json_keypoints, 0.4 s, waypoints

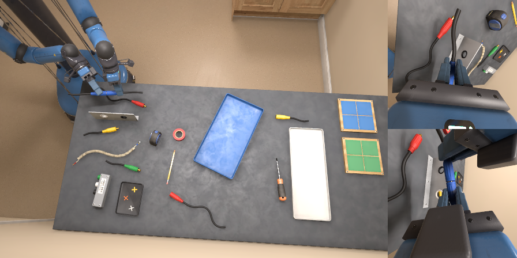R 576 0 150, 92 -6 -38, 38 -5 92, 20. L 628 76 139, 37 -23 -90, 79 -43 43, 16. Base. Camera 1280 -8 1297, -23 19 -95, 65 76 -1
{"right": {"points": [465.6, 6.9, 196.4, 568.6, 1.2, 132.0, 583.9, -0.7, 169.0]}, "left": {"points": [583.3, 103.4, 247.0, 642.0, 68.5, 146.7, 613.4, 84.3, 131.0]}, "base": [0.0, 0.0, 0.000]}

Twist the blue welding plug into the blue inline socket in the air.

{"right": {"points": [488.2, 2.7, 231.1, 571.5, 4.9, 144.2, 584.3, -0.5, 158.7]}, "left": {"points": [557.7, 115.9, 228.1, 632.4, 72.8, 144.0, 618.7, 79.3, 130.9]}, "base": [-0.1, 0.1, 0.000]}
